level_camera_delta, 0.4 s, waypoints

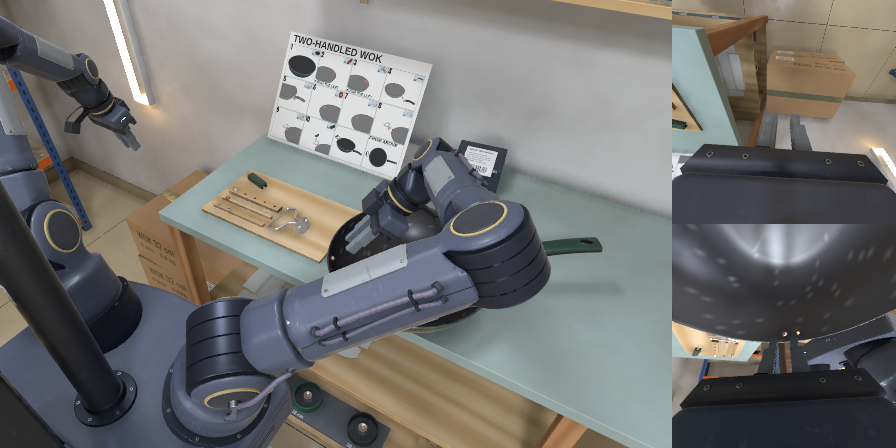R 35 625 639, -61 79 -2, 1 -1 -100, 16. L -512 644 1010, 17 95 26, -85 0 53, 18. Base. Camera 746, 0 67 74, 100 0 0

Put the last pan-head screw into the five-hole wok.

R474473539512492485500 L501500500500499500500 B500501500
